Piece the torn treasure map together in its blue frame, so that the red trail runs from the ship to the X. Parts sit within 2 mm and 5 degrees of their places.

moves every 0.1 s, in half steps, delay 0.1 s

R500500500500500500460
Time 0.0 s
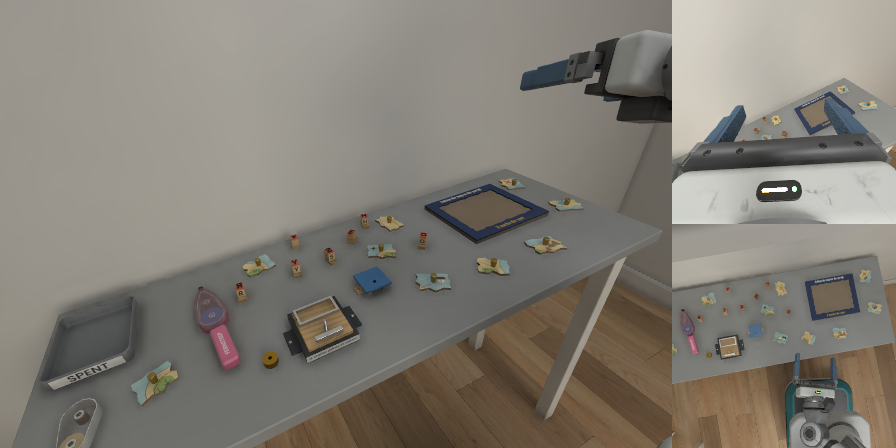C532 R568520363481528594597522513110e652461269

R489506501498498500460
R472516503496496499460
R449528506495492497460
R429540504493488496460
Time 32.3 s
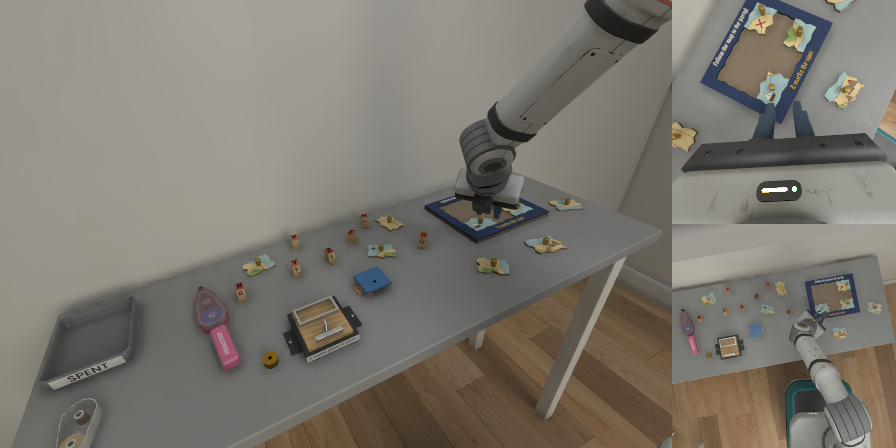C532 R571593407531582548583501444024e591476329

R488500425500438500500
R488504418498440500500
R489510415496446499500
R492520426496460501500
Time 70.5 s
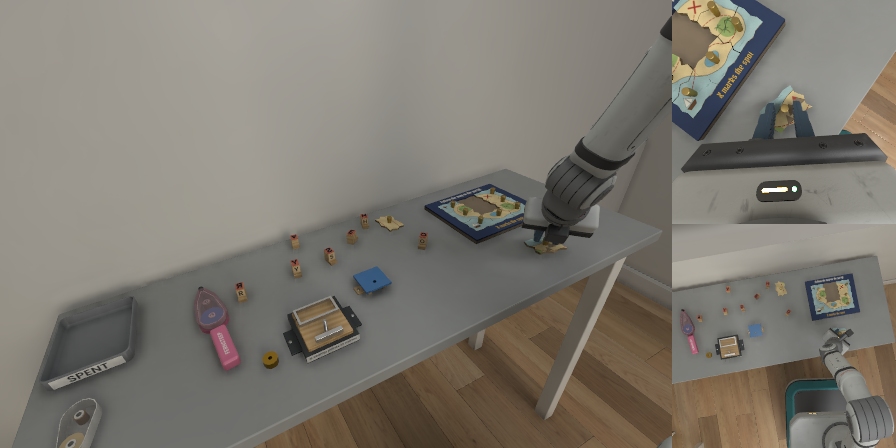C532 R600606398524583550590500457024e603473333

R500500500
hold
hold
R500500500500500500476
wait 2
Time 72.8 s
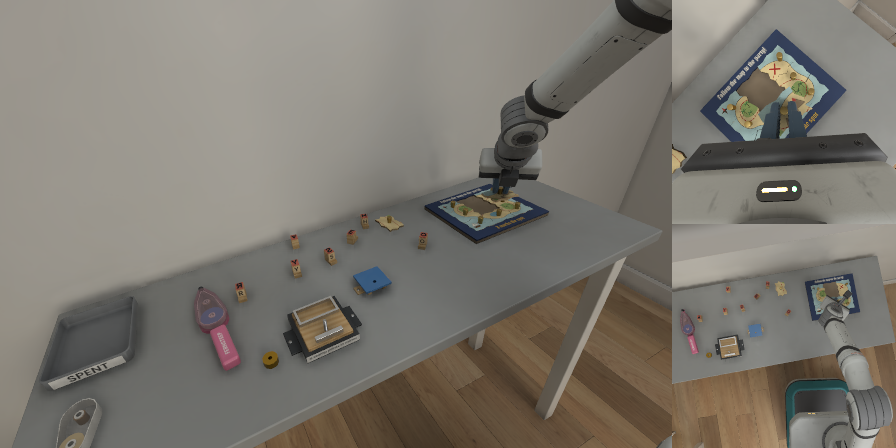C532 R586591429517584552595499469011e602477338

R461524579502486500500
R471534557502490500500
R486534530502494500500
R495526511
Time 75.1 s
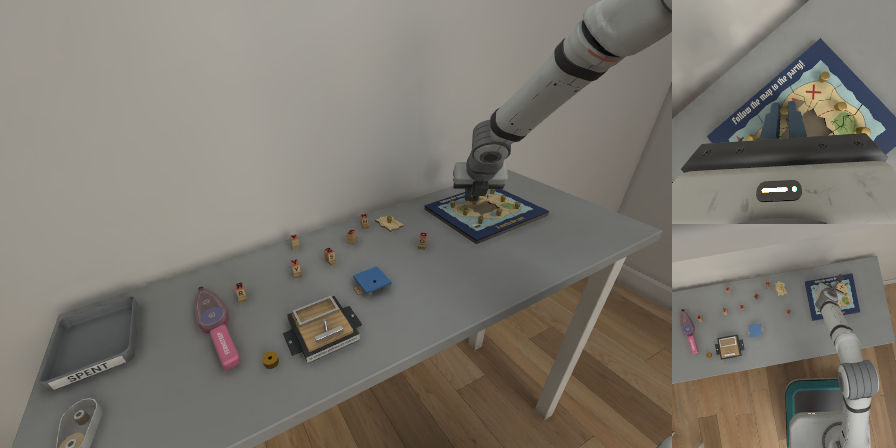C532 R577605448511583554598500480011e597492353

hold
hold
hold
hold
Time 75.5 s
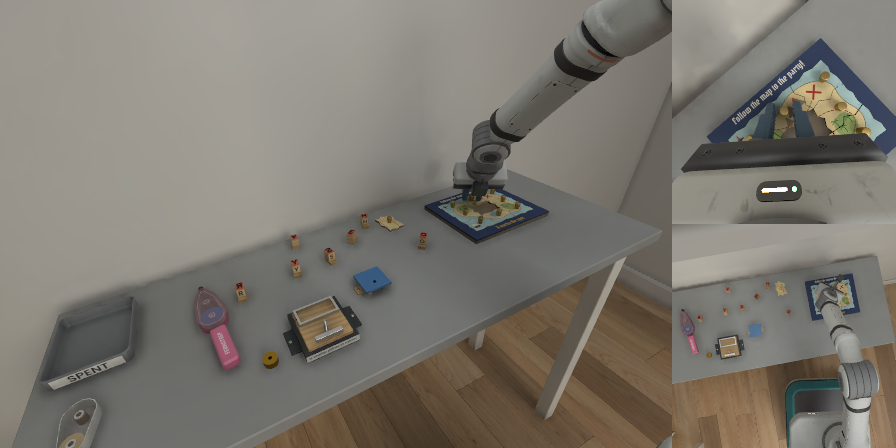C532 R577605448511583554598500480024e597493353

hold
R500484500
R498468500
R486448497
R471440491500502500500
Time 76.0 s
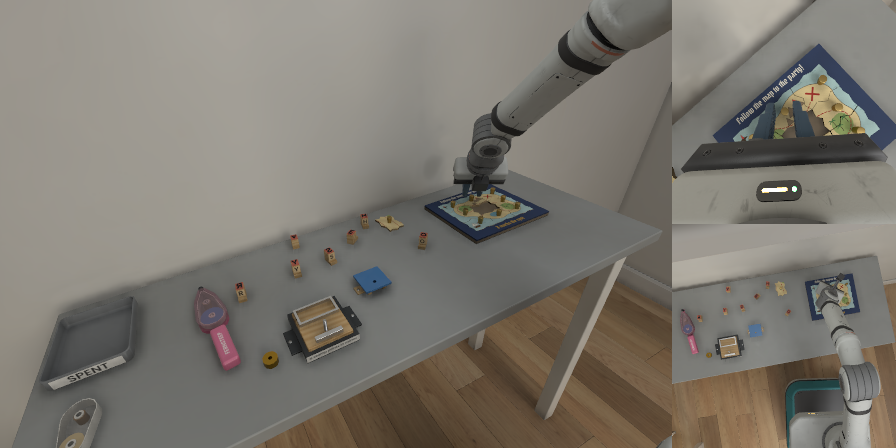C532 R577601448511583554598500480024e597491352

R445446482502500499500
R424464474502496499500
R408482470502492499500
R403494467502492500500
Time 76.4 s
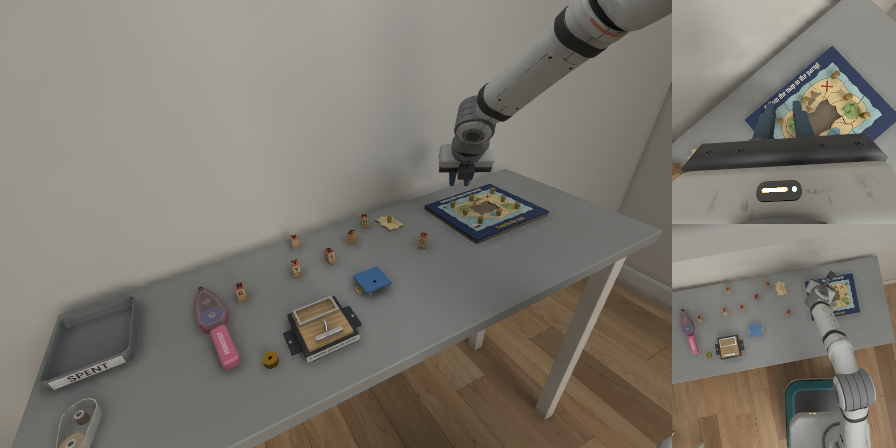C532 R567592444511582555598500480024e594487346

R402500465502492500500
R402500463502492499500
R405500461504490499500
R405500459504490501500
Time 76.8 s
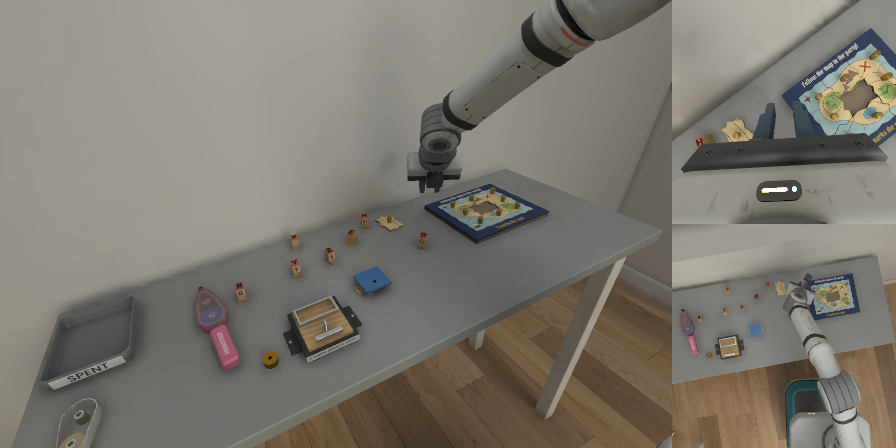C532 R544591436508581558599499487024e584488342

R407506460504490501500
R411516461502492500500
R432528468502494500500
R454536478502496500500
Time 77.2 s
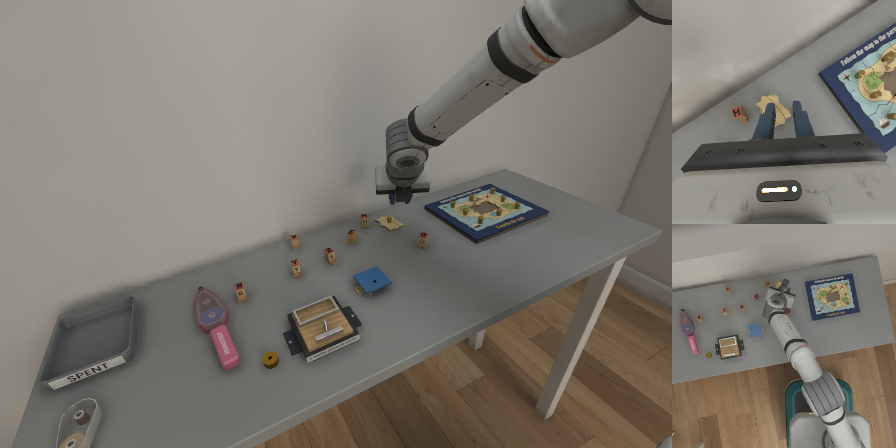C532 R525593428504580560600500493024e575491338

R479536493
R491526502
R499514504
hold
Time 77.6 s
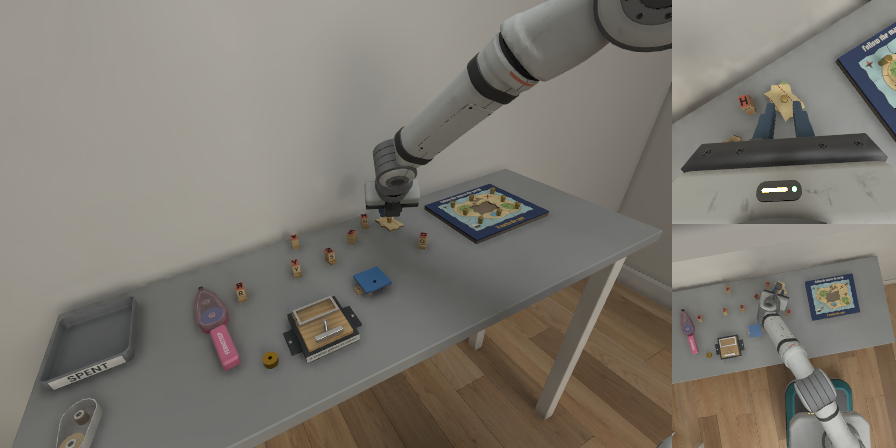C532 R521600427504580560600500494024e570496339

hold
hold
R501512511
R503524519
R504530524
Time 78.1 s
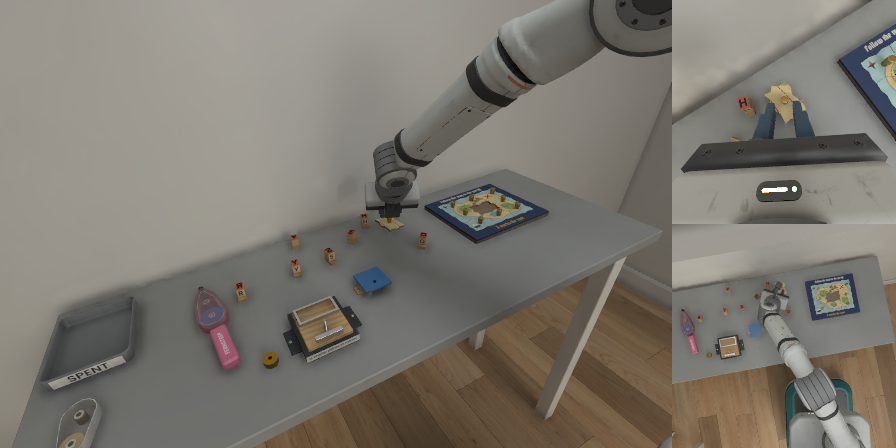C532 R521601427503580561600500494024e570497339

R503524521
R502518515
R499514510
R499506506
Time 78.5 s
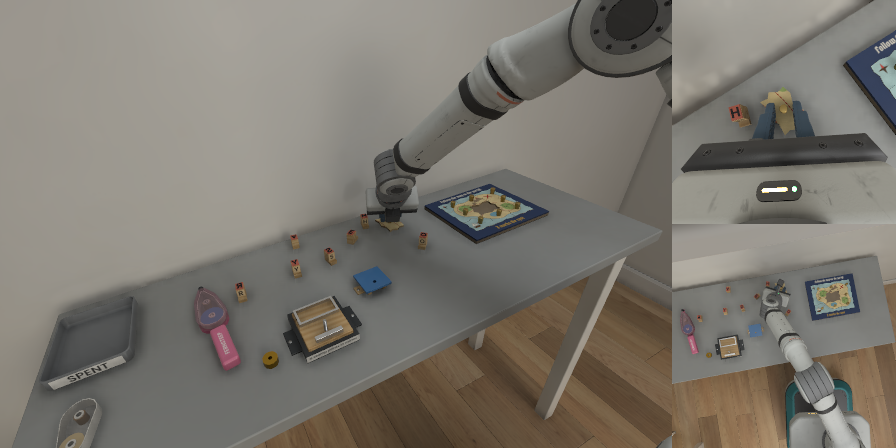C532 R521606432503580560600500494024e569501343

hold
hold
hold
R500500498500500500476
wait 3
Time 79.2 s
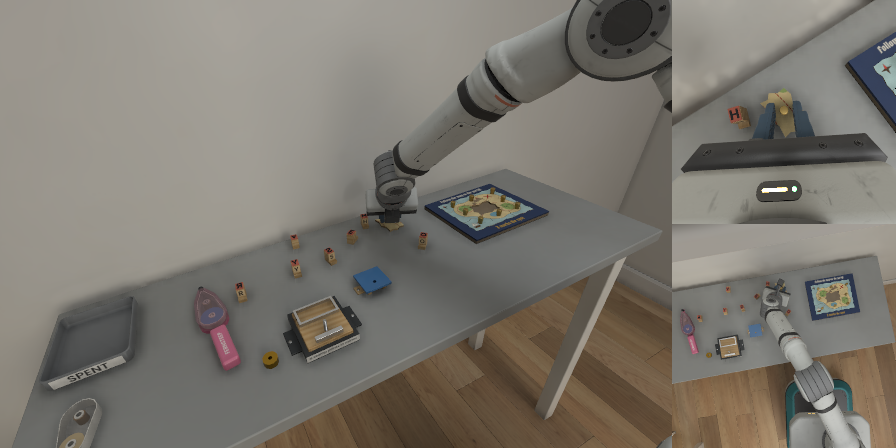C532 R521607432503580560600500494024e569502344

hold
hold
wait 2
R500484500
R502468500
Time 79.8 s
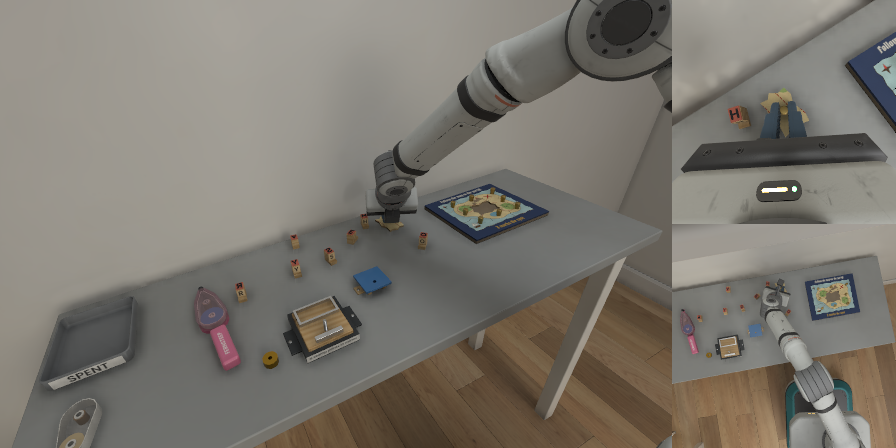C532 R521607432503580560600500494011e569502344

R510448502500496500500
R521438505500492500500
R543438511504482501500
R564450514506468501500
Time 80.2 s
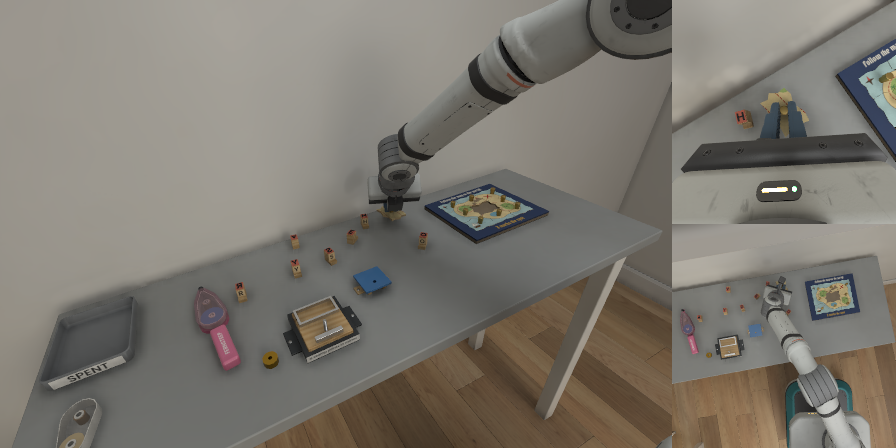C532 R523598433502580561600500497011e573496341

R580470518508456502500
R582486517508450500500
R574496511506448500500
R564498508502450500500
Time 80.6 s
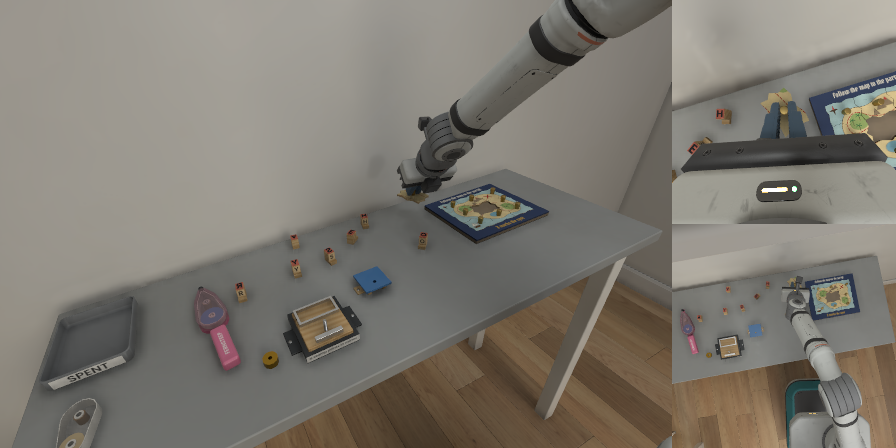C532 R536591436486577563598500521011e587485341

R559500505500450500500
R557500504500448500500
R559500503499444498500
R566502500497438497500
